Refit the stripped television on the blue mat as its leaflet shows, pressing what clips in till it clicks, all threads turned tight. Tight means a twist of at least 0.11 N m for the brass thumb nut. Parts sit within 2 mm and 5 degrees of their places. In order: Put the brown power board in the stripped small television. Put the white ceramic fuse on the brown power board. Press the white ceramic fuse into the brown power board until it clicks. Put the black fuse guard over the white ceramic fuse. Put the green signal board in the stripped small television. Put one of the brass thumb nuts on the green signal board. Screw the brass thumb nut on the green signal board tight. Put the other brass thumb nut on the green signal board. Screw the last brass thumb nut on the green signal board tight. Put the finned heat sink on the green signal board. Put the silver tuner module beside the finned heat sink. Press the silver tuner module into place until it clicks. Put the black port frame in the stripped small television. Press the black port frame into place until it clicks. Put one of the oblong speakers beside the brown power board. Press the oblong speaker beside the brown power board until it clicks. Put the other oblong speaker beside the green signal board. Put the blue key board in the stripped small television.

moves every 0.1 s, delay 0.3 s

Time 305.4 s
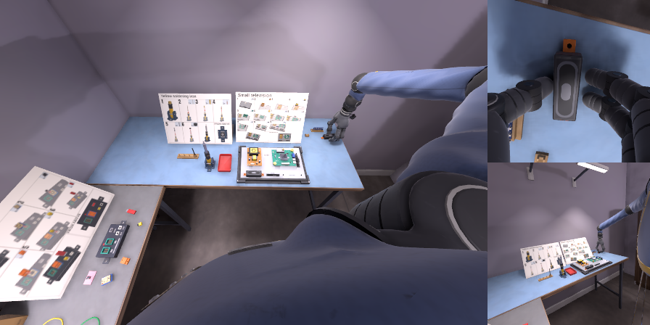C554 R645693442499600503514503401034t500471676i515527678m485528678e661554344 E478554

Rt500499500i500499500m500496500
Rt500501500i500499500m500499500
Rt500513496i500490497m500492498
Rt500524490i500482493m500485494
Rt500529487i500477491m500479492
hold
Ri500477491m500478492
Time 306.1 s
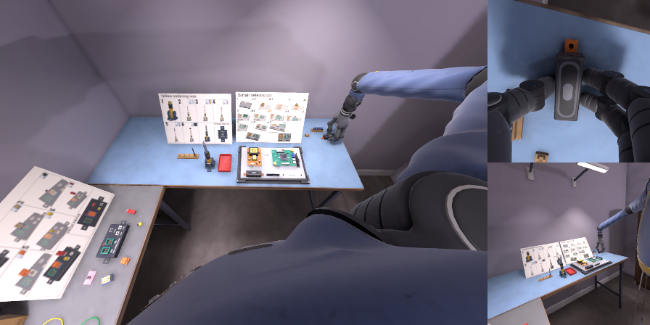C554 R645693442499600503514503401027t500475677i515524678m485524678e661554344 E478554

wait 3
R500496499
R500492499
R499486499
R498479498
R496473495
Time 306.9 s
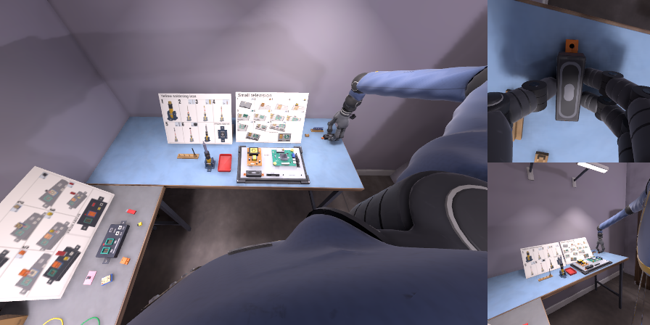C554 R645693442499600503514503401024t500477676i515523678m485523678e661554344 E478554

R488466488500501500500
R479463478500502500500
R468469467
R459479459499502500500
R455489455499503500500
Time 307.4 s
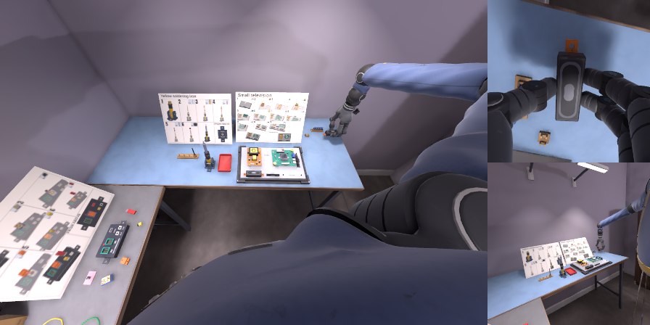C554 R643681440499600503513503401024t500477676i515523678m485523678e665552339 E478554

R454495454
R454499453498502501500
R454499453498503501500
R454499453499503501500e502500497
R453499453499503501500e501499501
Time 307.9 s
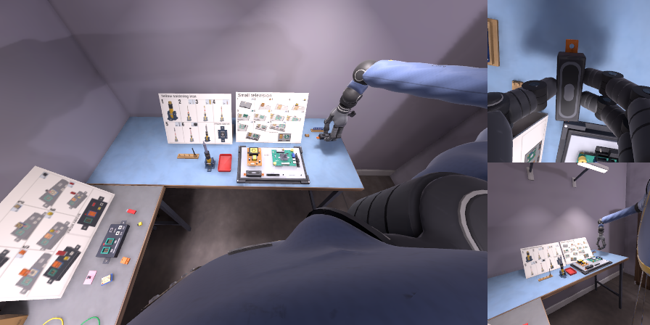C554 R621671419500600504509504401024t500477676i515523678m485523678e673552327 E478554

R453500453499503501500e498499505
R453500453499503500500e496500509
R453500453e494500513
R453501454499502501500e490499517
R456504456499502501500e487498520
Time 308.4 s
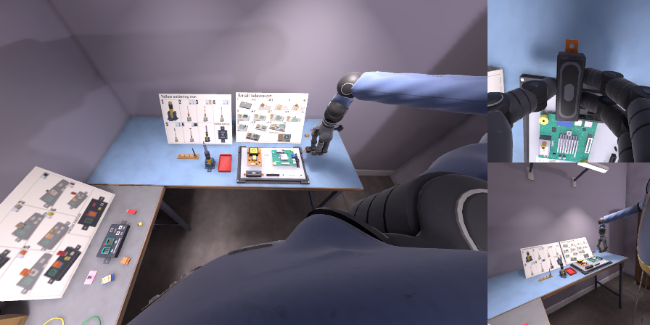C554 R596672394500600504503504400024t500477676i515523678m485523678e674553325 E478554

R461509460499502501500e485498523
R471515470e487501520
R481519481
R491519490
R498515496
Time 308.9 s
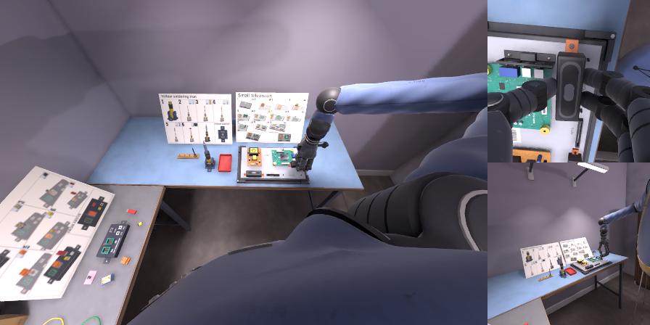C554 R572674371500600504499504400024t500477676i515523678m485523678e667551337 E478554

R500508498
hold
hold
hold
hold
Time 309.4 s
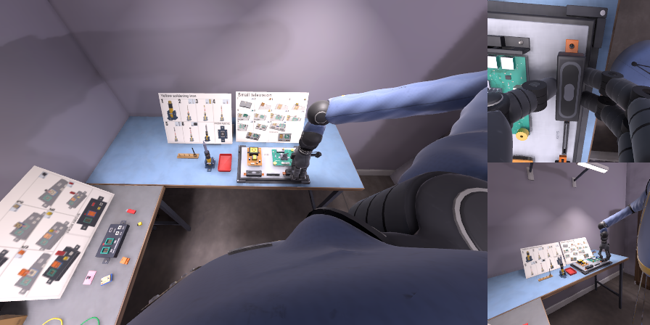C554 R567682366500600503499503400024t500477676i515523678m485523678e663552342 E478554

hold
R501501499
R502503498499500501500
R502503498
R501503499500501501500
R500504499
R499507498500500500500t500526489m500477491
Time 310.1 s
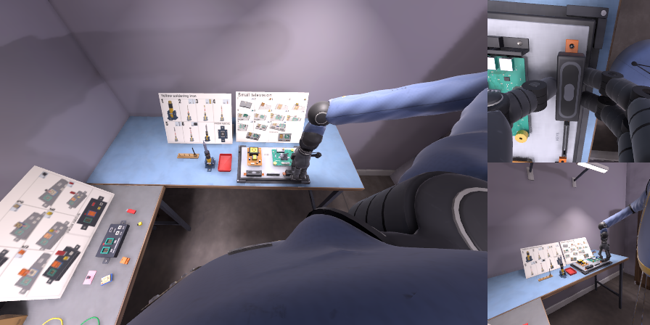C554 R568683366499600503499503400024t500477676i515523678m485523678e664553341 E478554

R499509498
R500511499t500527488m500479492
R500499499
hold
hold
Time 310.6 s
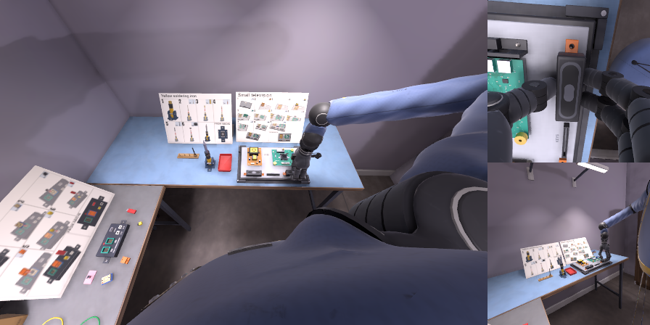C554 R568684367498600503498503400023t500477675i515523677m485523677e664553342 E478554

hold
hold
hold
R498500498498500500500
R497501498497500500500
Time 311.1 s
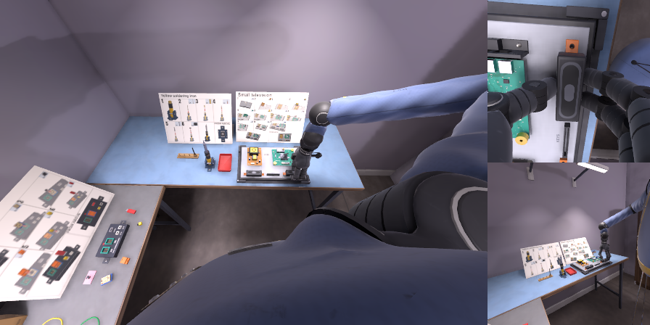C554 R568684366498600502498502400024t500477675i515523677m485523677e664553341 E478554

R498499499
R499496498
hold
hold
hold
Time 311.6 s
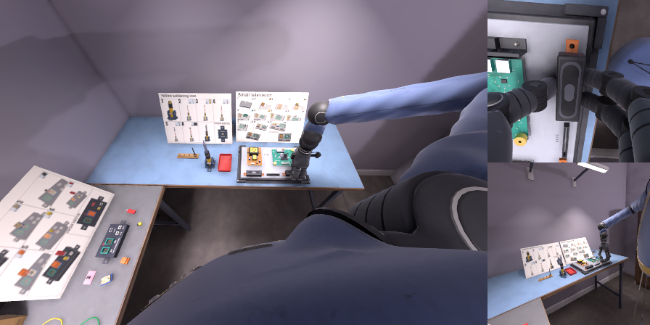C554 R567684366498600500498500400024t500477675i515523678m485523677e663553342 E478554

hold
hold
R499499500499500500500
R499500500
R499502499
R500504498
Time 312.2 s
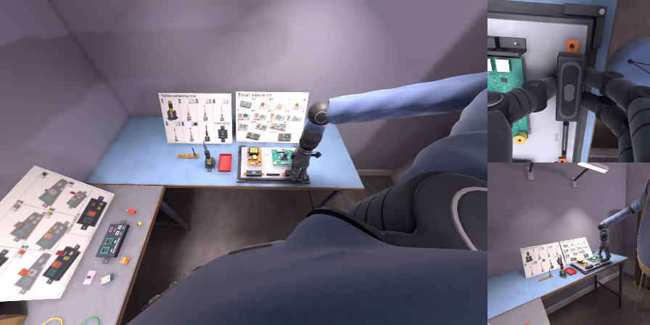C554 R567684366498600499498499400024t500477675i515523678m485523677e663553342 E478554

R500505498
R499505498
R499504498
R499504498
R499507498
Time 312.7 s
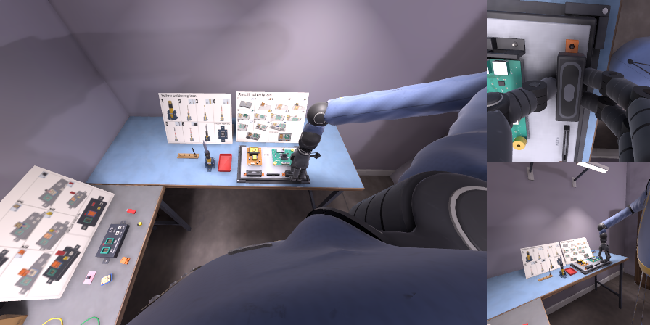C554 R567686366498600499498499400024t500477675i515523678m485523677e663553343 E478554

R500509498
R500499499
hold
R499499498
hold
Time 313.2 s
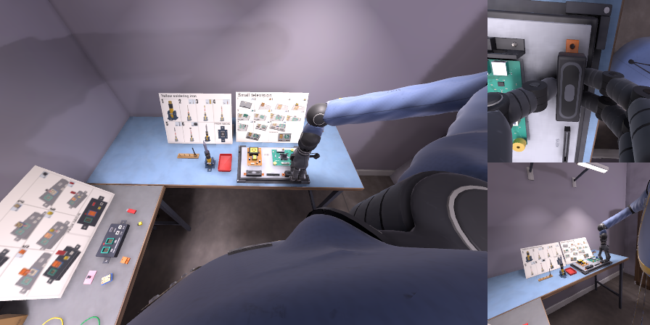C554 R567687367498600499498499400024t500477675i515523677m485523677e663554344 E478554

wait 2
R499498498t500522491i500481494m500482494
Rt500508497i500493498m500493498
R499497498t500499500i500501500m500501500
R499495498t500498500i500502500m500502500
R499488498t500498500i500503500m500503500
R500479499t500497500i500504500m500504500
R503471504502500499500t500495500i500506500m500505500
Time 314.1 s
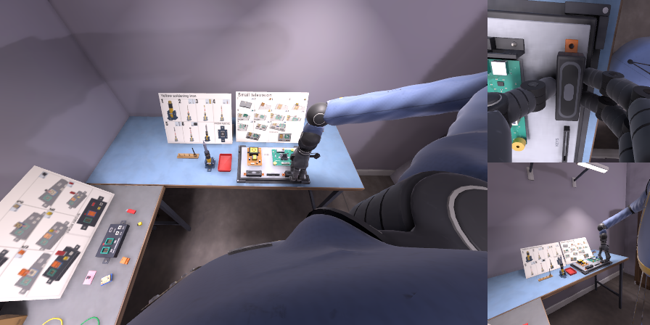C554 R567686366498600499498499400027t500475676i515525678m485524678e662554343 E478554

R507466510506500498500t500494500m500505500
R515469521514500496500
R522477532524500494500
R523486534529500492500
R522493533531500492500
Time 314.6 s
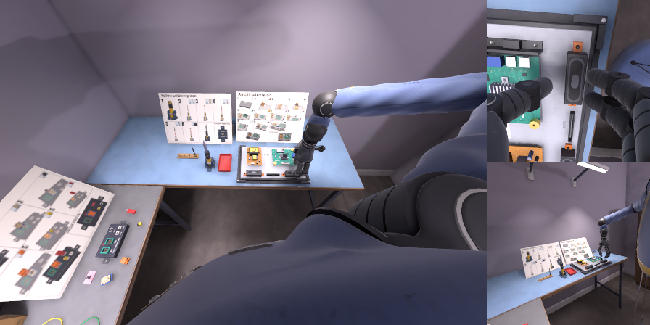C554 R570673370500600506498506400040t500468676i515531678m485531678e666552338 E478554

R524497537529500492500
R528498542524501492500
R531499546516501493500
R533499548509501495500
R533498550506501497500
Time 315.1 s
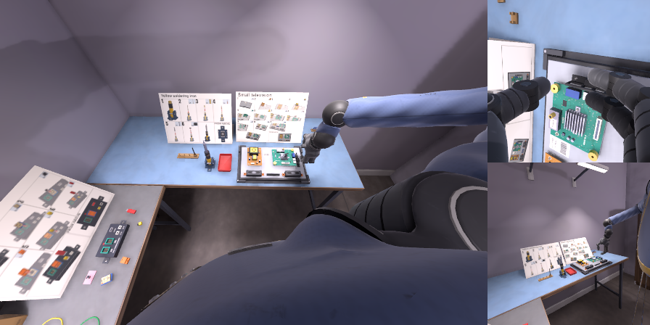C554 R583667392513584553502553415042t500467676i515532678m485532678e673554327 E478554

R533498550505500497500
R533499550505500497500
R533498550505500497500
R533498549498500499500
R532497548488500503500e491494518
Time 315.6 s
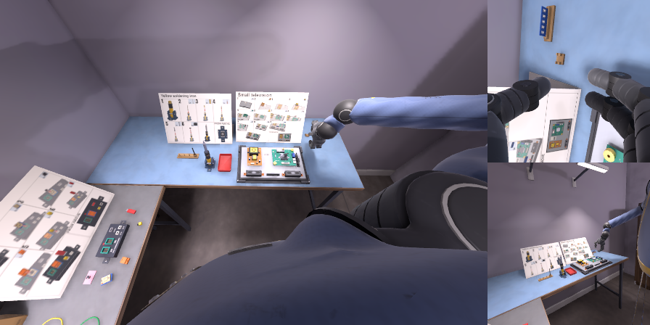C554 R602668419521574564506564423042t500467676i515532678m485532678e677555319 E478554

R527497542480501506500
R526497540472501509500
R520499530470501510500
R515501523474501509500
R513502521478501507500
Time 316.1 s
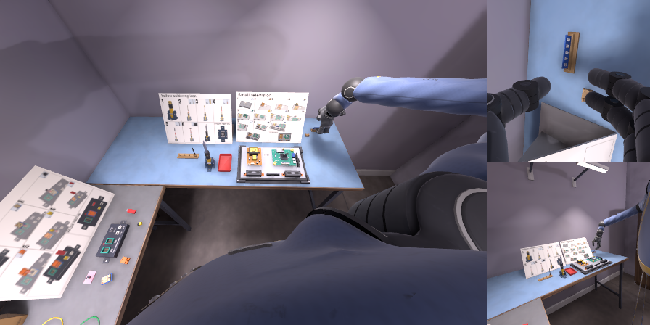C554 R619668445517586548503548412042t500467676i515532678m485532678e674553326 E478554

R512504520480500506500
R509511516485500505500
R506519511492501502500
R504515505497500500500
R501504500499500500500
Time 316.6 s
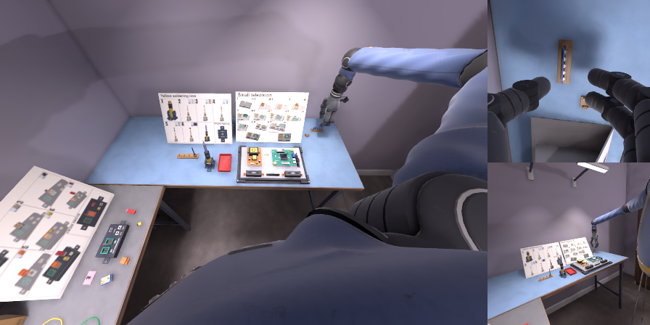C554 R627672456501600505499505400042t500467676i515532678m485532678e656549350 E478554

hold
hold
R499496498500518499500t500501500i500498500m500498500
R499494498500536500500t500510500i500489500m500489500
R500494498500542500500t500511500e498503503
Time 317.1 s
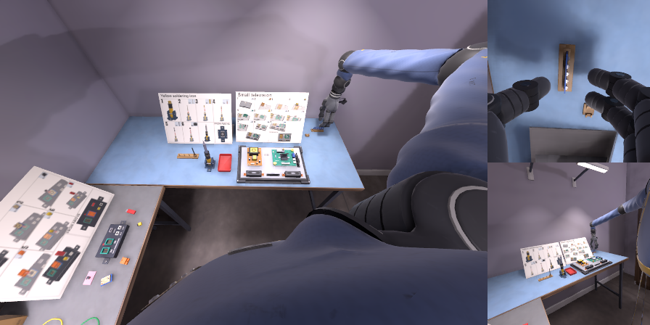C554 R628677458500600499498499400042t500467676i515532678m485532678e648551358 E478554

R500494498499543499500t500503499i500497499m500498499
R499494499499542499500t500511496i500491497m500491497
R499495499500542499500t500502500i500498500m500498500
R500495498500542500500t500511497i500491498m500491498
R500495498500542500500t500517493i500486495m500486495
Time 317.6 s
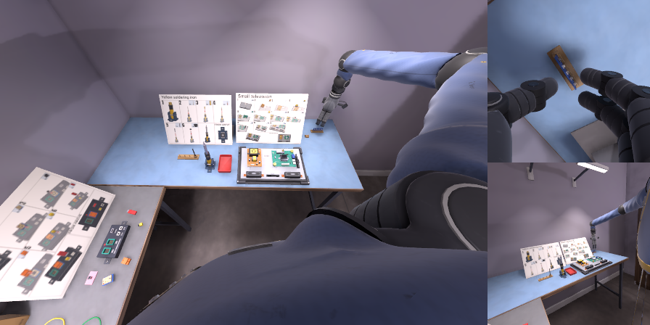C554 R628677458500600499435499424026t500475675i515523677m485523677e649554357 E478554

R500495499500542499500t500499501i500500501m500500501
R499495500500542499500t500491505i500507503m500507503e496504503
R498495499500542500500m500509504e497503505
R498494500500542500500e496504505
R499496500500542499500
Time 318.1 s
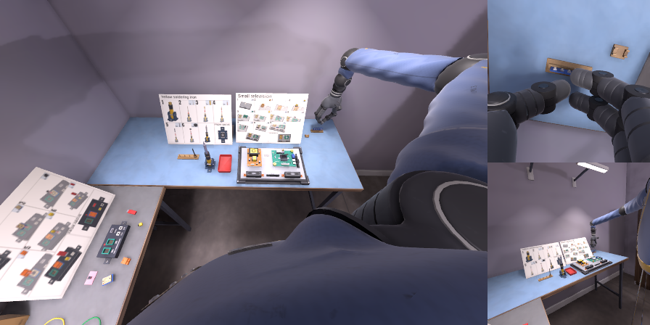C554 R628675458500600500400500496004t500487673i515513676m485514675e650556356 E478554

R499499500500542499500t500499500
R499500500500542500500
R499501500500542500500
R499502499500542500500
R499503499500540500500e495505505
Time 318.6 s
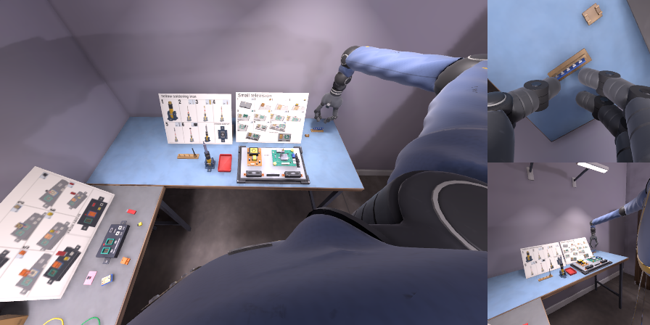C554 R628673459500600500429500570019t500478677i515520678m485520678e650557356 E478554

R499507499500534499500
R499510499500526499500
R499507498500514500500
R500501498
hold
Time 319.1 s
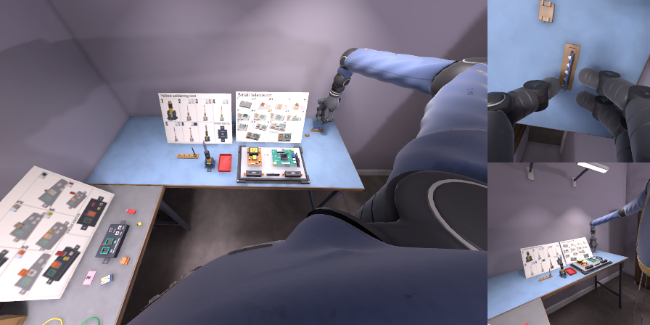C554 R628676459500600500493500600019t500478677i515520678m485520678e649559357 E478554

hold
hold
hold
hold
hold
R499497499
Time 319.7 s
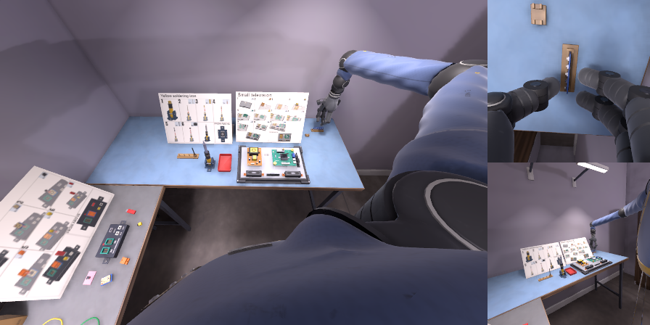C554 R628678459500600500501500600019t500478677i515520678m485520678e649560357 E478554

hold
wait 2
R499495498500482500500
R499493498500464500500
R499492498500458501500
R499493498500458501500
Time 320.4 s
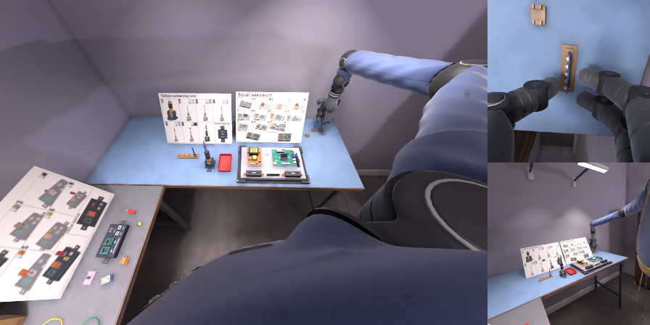C554 R628677459500600500497500600019t500478677i515520678m485520678e649560357 E478554

R500494498501458500500e497495505
R499495499501458500500e496494504
R499494499500458500500e494496505
R499494498500458500500e495497505
R500495498500458500500e495497505
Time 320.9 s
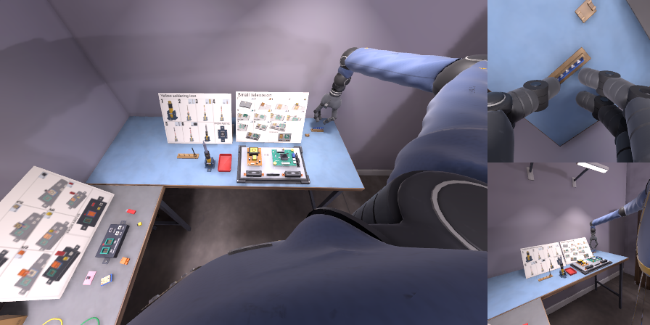C554 R628675459500600500425500567019t500478677i515520678m485520678e650557356 E478554

R500495498500458500500e495498505
R499495499500458500500e494498505
R500495498500458500500e495497506
R499495497500458500500e495496503
R499496497500458501500e495497503
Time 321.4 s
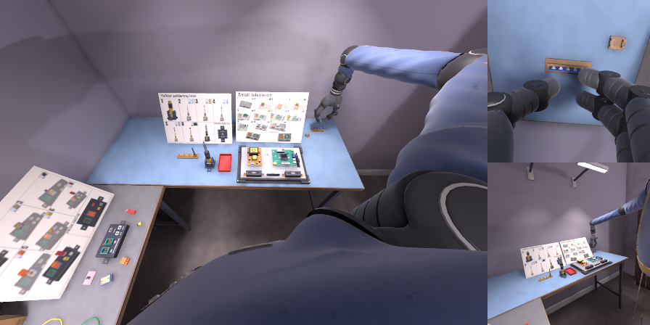C554 R628672459500600500400500491020t500478677i515520678m485520678e649554357 E478554

R500499497500458501500e495499504
R500501498501459500500
R499502499501458500500
R499503498500459500500
R500507498500466500500e492500506
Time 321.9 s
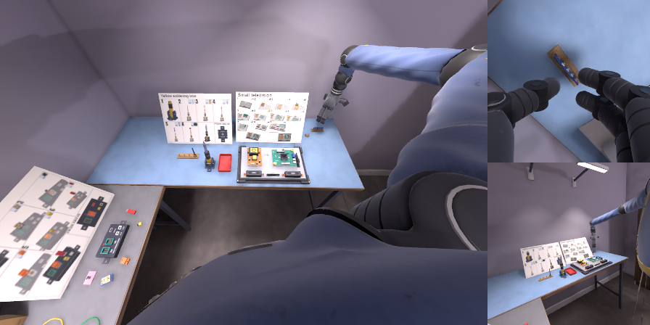C554 R628673459500600499438499421020t500478677i515520678m485520678e649552357 E478554

R500510498501475500500e494500507
R499506498500486500500e494502505
R499501498
hold
hold
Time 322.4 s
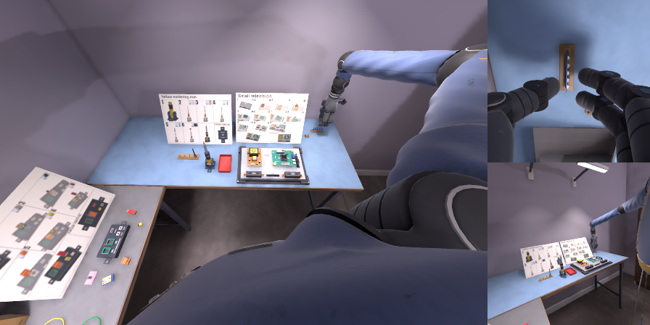C554 R628679458500600500497500400020t500478677i515520678m485520678e648553358 E478554

R500507498
R500516498
R499520498
R499518499
R500514499501500500500
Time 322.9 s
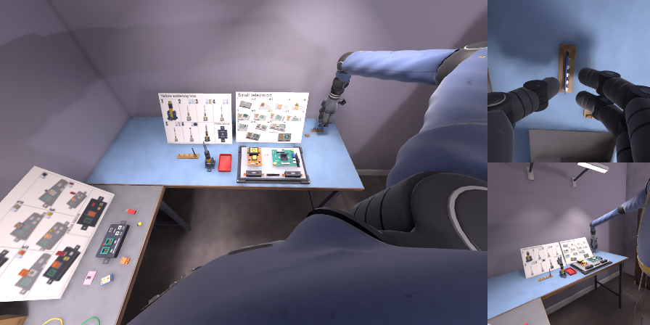C554 R628680458500600499498499400020t500478677i515520678m485520678e648551359 E478554

R500510498
R500504498
R500500498
hold
hold
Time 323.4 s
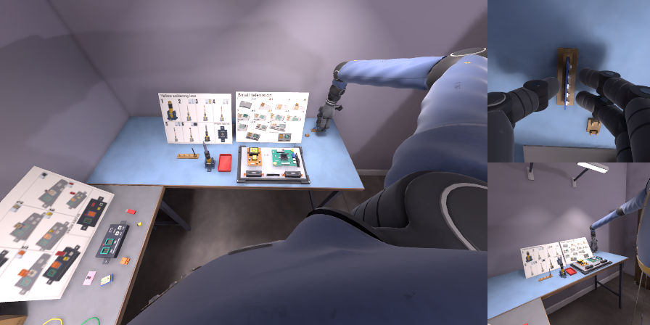C554 R628689458500600500498500400020t500478677i515520678m485520678e646555360 E478554

Rt500504500i500496500m500496500
Rt500505500m500495500
Rt500505500i500495500m500495500
Rt500505500i500495500m500495500
Rt500505500i500495500m500495500
Rt500505500i500495500m500495500
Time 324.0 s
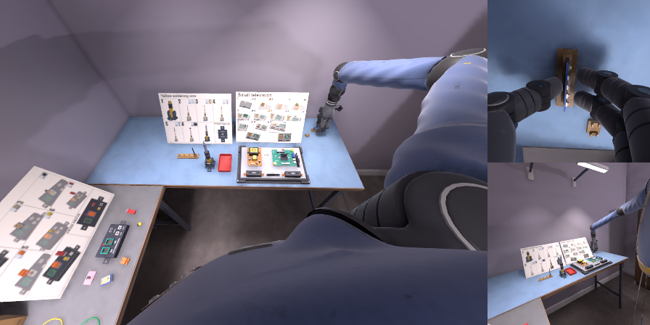C554 R628689458500600500498500400012t500482677i515517678m485516678e646556360 E478554

Rt500505500i500495500m500495500
Rt500501500i500499500m500499500
Rt500510495i500492496m500491496
Rt500520489i500485492m500483492
Rt500528484i500479489m500478488
R499498499t500526485i500481491m500478489
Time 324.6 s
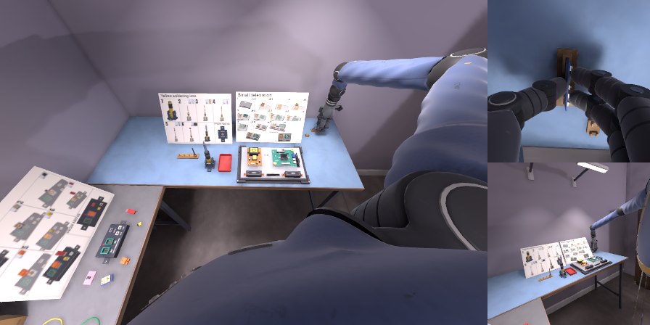C554 R628689458500600500498500400002t500487677i515512679m485512679e646556360 E478554

Rt500526485
hold
hold
hold
R499497500
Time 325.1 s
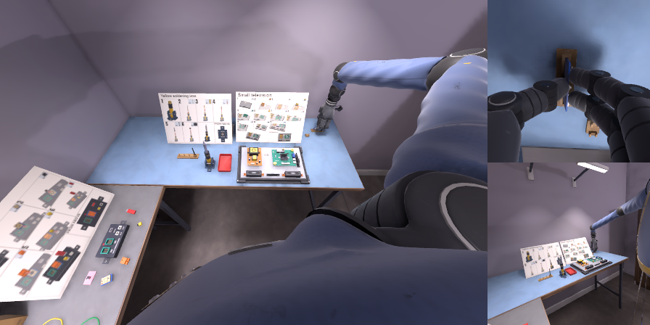C554 R628689458500600500498500400000t500489676i515509676m485510677e646556360 E478554

R499492500
R499486499
R499479499
R498473498500500500500
R494463493
R487457487499500500500
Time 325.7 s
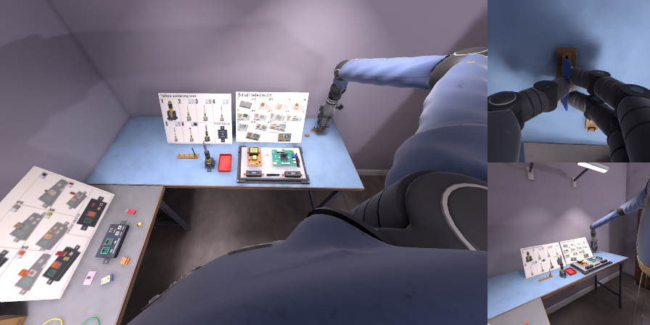C554 R628686458500600500498500400000t500489676i515509677m485509677e646555359 E478554

R477459475497500500500e508485492
R466466464e509488490
R461478457496500500500e508495491
R457488454495500500500e506498494
R456496453495500500500e503502497
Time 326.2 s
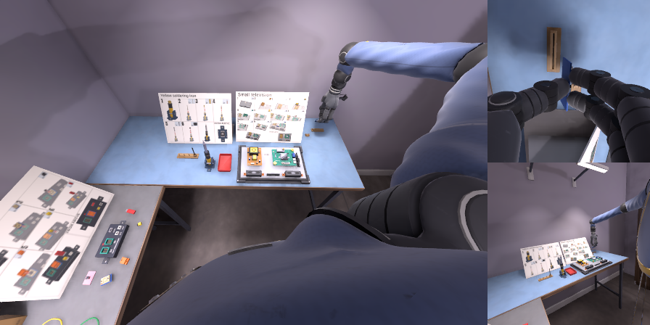C554 R620665450500600499498499400000t500489676i515509677m485509677e652547354 E478554

R456498452495500501500e500501499
R456499452495500501500
R455499452495500501500t500526485m500481491
R456499452494500501500
R456500452494500500500
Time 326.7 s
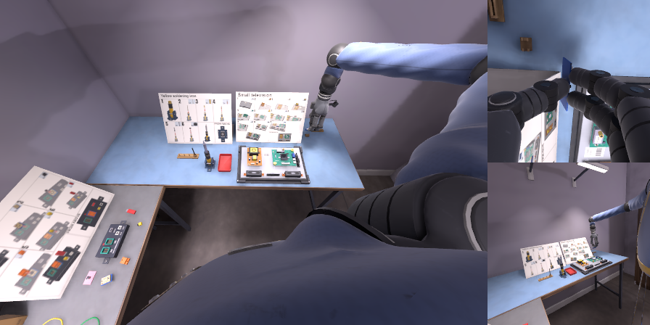C554 R597662425500600492498492400000t500490676i515509677m485509677e658546348 E478554

R455500452495500500500e492499510
R455499452495500501500e489498511
R456498452495500501500
R456499452495500501500e486500514
R455502452495500501500e482492518
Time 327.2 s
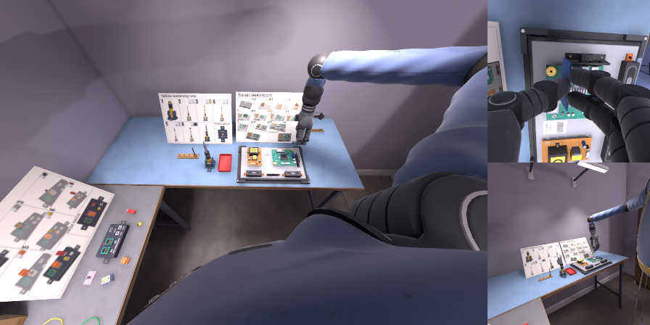C554 R573662400501599485498485401000t500490676i515509677m485509677e655547351 E478554

R457506453496500501500e479494519
R460513457496500500500e479503521
R466521462e478511520
R477527474497500501500e485514514
R488528486e490514508
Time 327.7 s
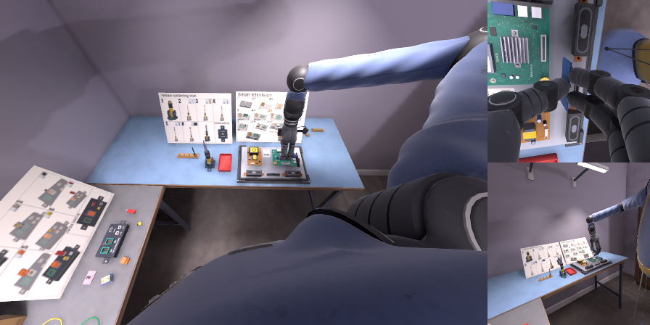C554 R549664375500598479498479402000t500490676i515509677m485509677e646543360 E478554

R495524494e496513504
R498518497e499509502
R499510498
hold
hold
